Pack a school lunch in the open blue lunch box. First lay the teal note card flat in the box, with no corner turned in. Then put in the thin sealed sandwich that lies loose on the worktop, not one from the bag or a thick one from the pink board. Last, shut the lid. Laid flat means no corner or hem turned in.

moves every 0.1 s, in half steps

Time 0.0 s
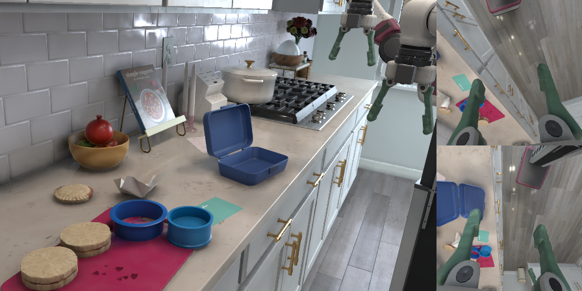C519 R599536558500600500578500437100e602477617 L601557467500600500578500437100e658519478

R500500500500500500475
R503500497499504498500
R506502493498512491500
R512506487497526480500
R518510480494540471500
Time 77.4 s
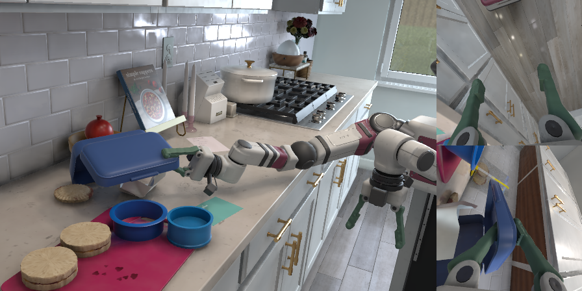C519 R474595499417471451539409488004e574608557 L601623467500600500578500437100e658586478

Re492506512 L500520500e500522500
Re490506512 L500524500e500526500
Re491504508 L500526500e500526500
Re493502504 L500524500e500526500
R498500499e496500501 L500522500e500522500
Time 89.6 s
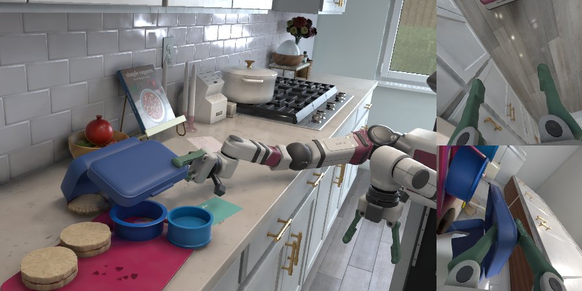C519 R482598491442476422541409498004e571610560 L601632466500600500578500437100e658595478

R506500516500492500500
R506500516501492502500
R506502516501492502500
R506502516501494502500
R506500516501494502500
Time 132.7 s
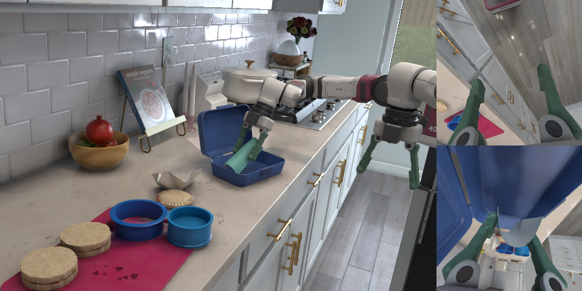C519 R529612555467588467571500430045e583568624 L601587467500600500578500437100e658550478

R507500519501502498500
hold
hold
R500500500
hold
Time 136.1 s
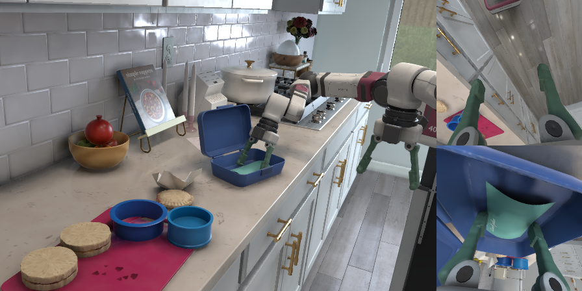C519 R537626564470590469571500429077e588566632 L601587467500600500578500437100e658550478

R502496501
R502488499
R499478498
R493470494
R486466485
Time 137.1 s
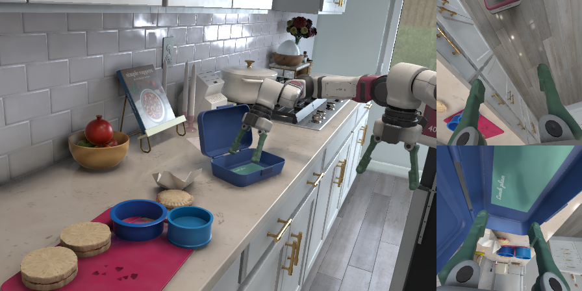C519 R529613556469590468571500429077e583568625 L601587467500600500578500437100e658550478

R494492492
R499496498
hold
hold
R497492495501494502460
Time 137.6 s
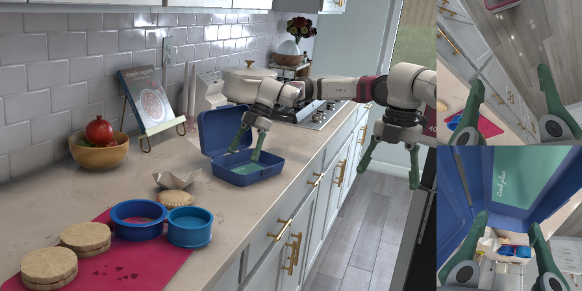C519 R528612555468589468571500429077e582570623 L601587467500600500578500437100e658550478

R497482491505488506460
R494468484511480512460
R492456477516472515500
R489452474521464521460
R483454472524458524500
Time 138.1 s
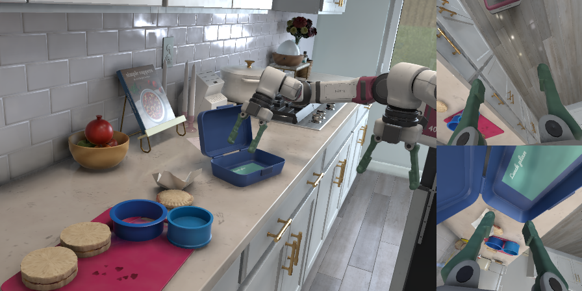C519 R526602550464589472585520452051e579573616 L601587467500600500578500437100e658550478

R481464473528458525500
R478476477529460527500
R478488477529460527500
R478494477532460526500
R478494477534460525500
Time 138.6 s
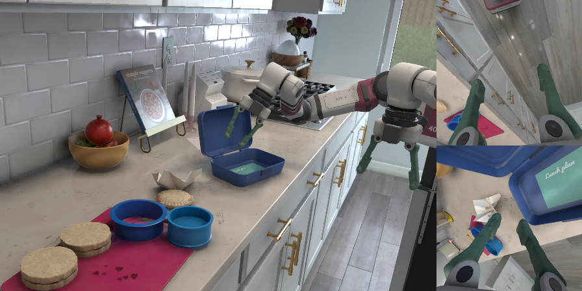C519 R519597543452586481587548497032e575584597 L601587467500600500578500437100e658550478

R478494477535460523500
R478492475535460523500
R479492473537460523500
R481492473537460523500
R483492472537462522500
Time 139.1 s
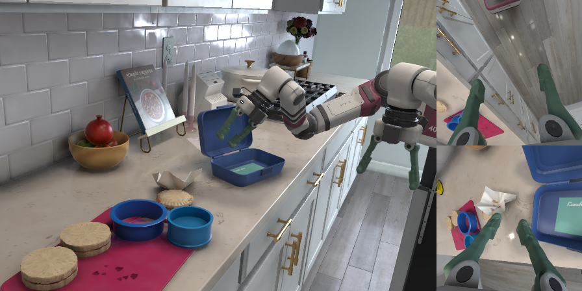C519 R513595536441580489568557546032e577591578 L601587467500600500578500437100e658550478

R483492472539464522500
R486492471541466523500
R486492469541466523500
R487492467541466523500
R487490467542466521500
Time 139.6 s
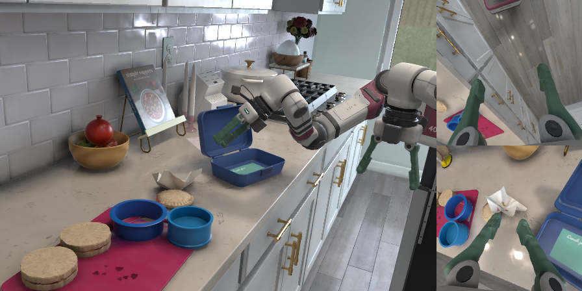C519 R509593528428569497536541584032e581594563 L601587467500600500578500437100e658550478

R487488467542466521500
R489488467544466521500
R489488467542468521500
R490490472537472517500
R493492475531478515500
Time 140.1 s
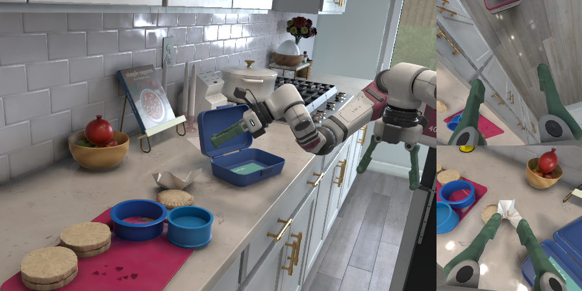C519 R506590519418557499505508600032e585595554 L601587467500600500578500437100e658550478

R497494482522484511500
R499496489513490506500
R499496496505496504500
hold
hold
R499502502
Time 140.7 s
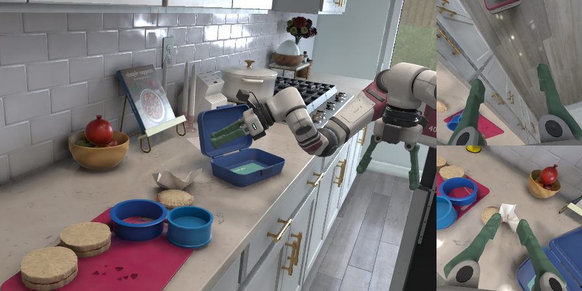C519 R505589517415553499499499600032e587595552 L601587467500600500578500437100e658550478

R499510502e499510502 L500508500e500510500
R500522500e499524502 L500522500e500524500
R500536500e500538500 L500538500e500538500
R500548500e502546501 L500548500e500548500
R500556500e503550503 L500556500e501556498
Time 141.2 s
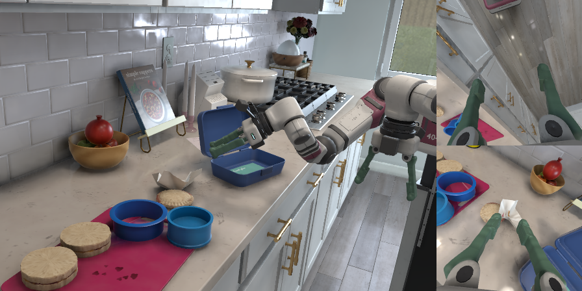C519 R505597517415553499499500600032e587603552 L601595467500600500578500437100e658558478

R501548498e502546501 L500548500e501550498
R502542501e500544500 L502542501e500544500
R502542501e500544500 L502542501e500544500
R500544500e499544502 L500544500e500544500
R500544500e500542500 L500542500e500542500
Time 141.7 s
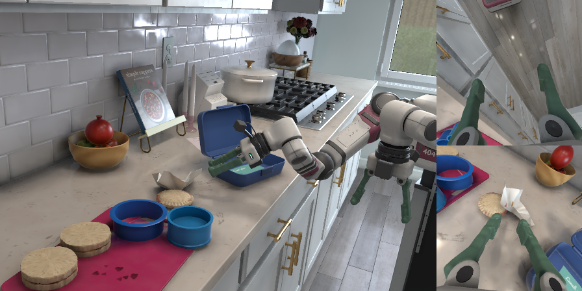C519 R505610517415553499499500600032e587615552 L601608467500600500578500437100e658571478

R500538500e500540500 L500538500e500538500
R500528500e496534499 L500528500e500530500
R500512500e496520499 L502512501
L502502501
hold
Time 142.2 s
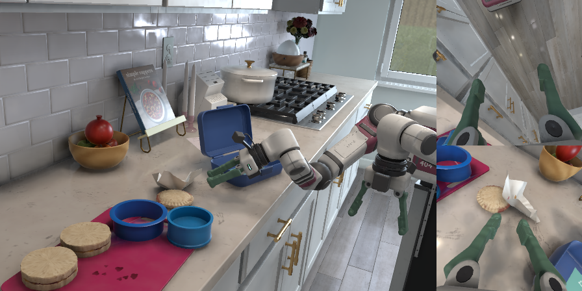C519 R505616517415553499499500600032e587622552 L601614467500600500578500437100e658577478

hold
hold
R491506502
R479508502
R470508504
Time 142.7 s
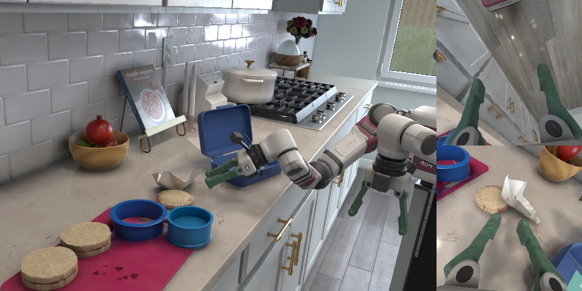C519 R503617517415553499499500600032e586621552 L601614467500600500578500437100e658577478

R465508504499498502500
R466506502
R468502501
R470500502499498502500
R470500502
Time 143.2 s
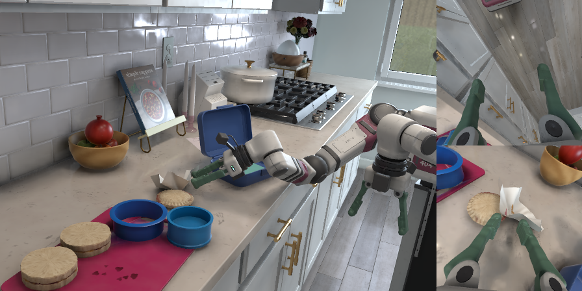C519 R494619518415553498497500600032e583617553 L601614467500600500578500437100e658577478

R470498502
R470498502499500502500
R475500501
R481500501499498502500
hold
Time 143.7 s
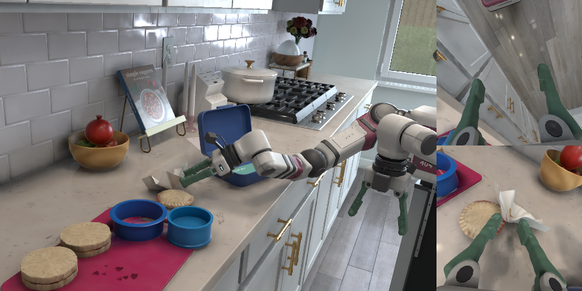C519 R486618518414552497497500600032e581612551 L601614467500600500578500437100e658577478

R498498501
hold
R500500500
R502500501
R508500500
R516498503
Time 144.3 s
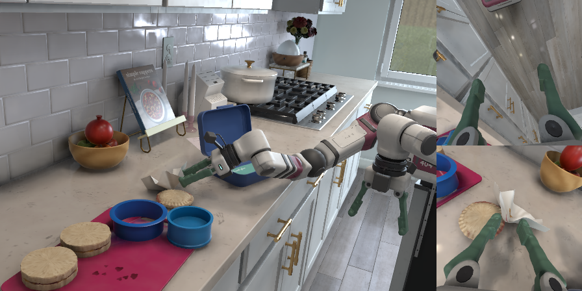C519 R486618519414551497496500600032e581612552 L601614467500600500578500437100e658577478

R525494507
R530494513502502501500
R523496521502504501500
R513498527501506498500
R498498520
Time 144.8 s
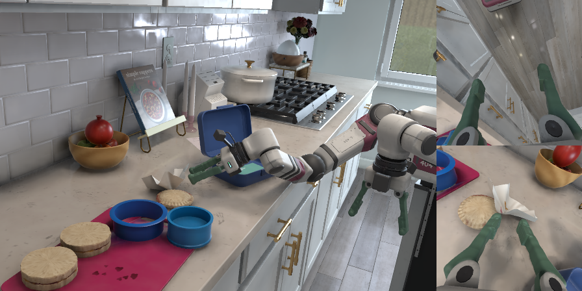C519 R492617523414551499499500600032e582618556 L601614467500600500578500437100e658577478

R486498506
R478500496
R478500491
R478500491
R477500493499498502500
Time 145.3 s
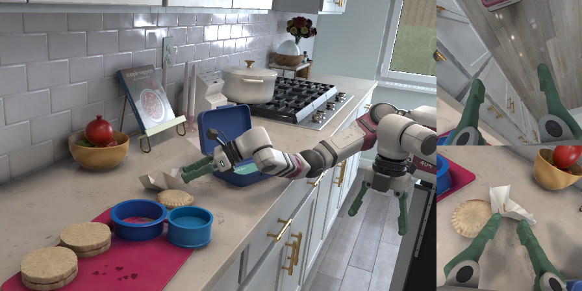C519 R487617523415552500500499600032e580613554 L601614467500600500578500437100e658577478

R477498493
R479498494
R483498493
R487500494
hold
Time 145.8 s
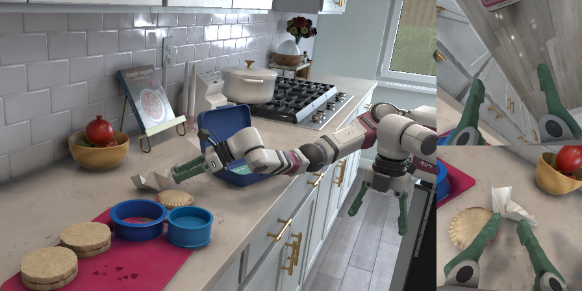C519 R481617521414551499499500600032e579607550 L601614467500600500578500437100e658577478

hold
hold
hold
R494498498499498502500
R489498495499496504500
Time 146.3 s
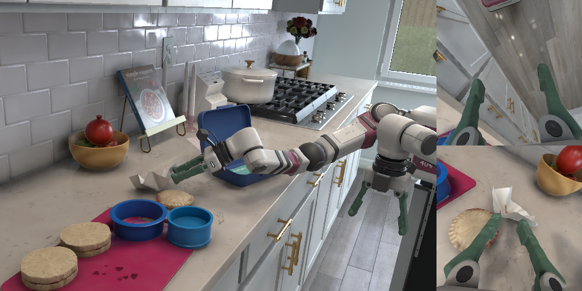C519 R480617521414550498498500600032e579606550 L601614467500600500578500437100e658577478

R486498492500496506500
R484498491500496508500
R483498489500494508500
R483498489500494508500
R486498492500496508500
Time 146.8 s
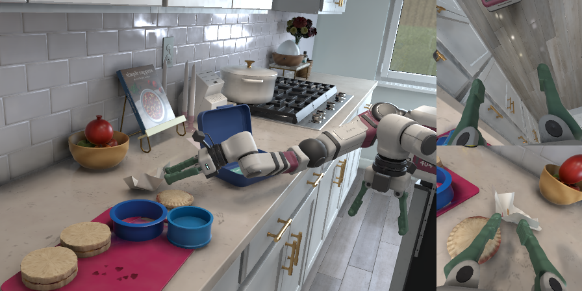C519 R476617518410544494493500600032e579603548 L601614467500600500578500437100e658577478

R492498493
R505498497500498500500
R519496499499496496500
R525496501500496494500
R525496501502496494500
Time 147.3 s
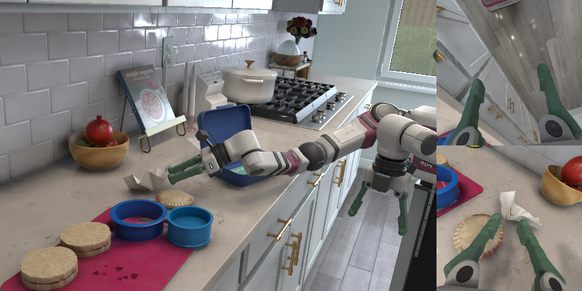C519 R479616517412546491490500600032e579606550 L601614467500600500578500437100e658577478

R516498501
hold
hold
hold
hold
R500500508
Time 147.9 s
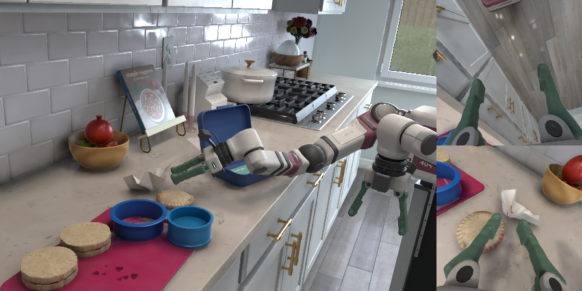C519 R480616517412547491490499599032e579608551 L601614467500600500578500437100e658577478

R499502518500498500500
R498504529499498502500
R497504532499498502500
R492504521499498502500
R484502506499498502500
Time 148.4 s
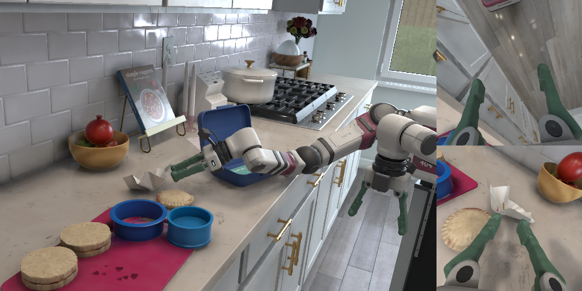C519 R480617523412546490488500599032e578612557 L601614467500600500578500437100e658577478

R481500494499498502500
R481498492
R481500492
R483500493499498502500
R486498492
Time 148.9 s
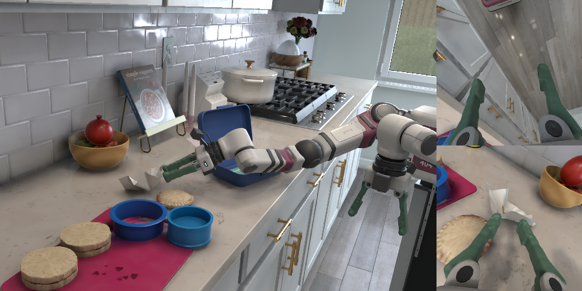C519 R474617522411544488486500599032e577605553 L601614467500600500578500437100e658577478

R487498494
R493500496
hold
R509498498
R518496497500498500500
